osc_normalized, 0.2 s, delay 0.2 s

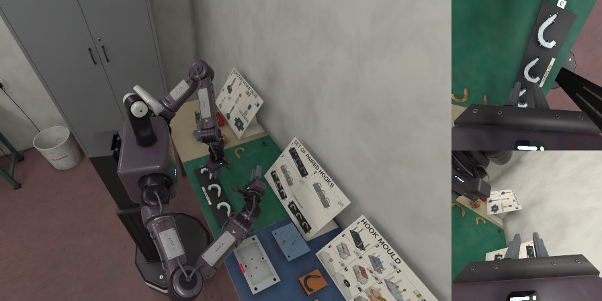R 491 -74 305, 34 94 -1, 45 -16 88, 26. L 331 49 147, 0 0 -100, -87 -49 0, 26. Base. Camera 248 -741 1207, 10 66 -74, 99 -16 0

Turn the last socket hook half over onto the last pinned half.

[0.000, 0.000, 0.000, 0.000, 0.000, 0.000, 0.53, 0.000, 0.000, 0.000, 0.000, 0.000, 0.000, 0.52, 0.000, 0.000, 0.000]
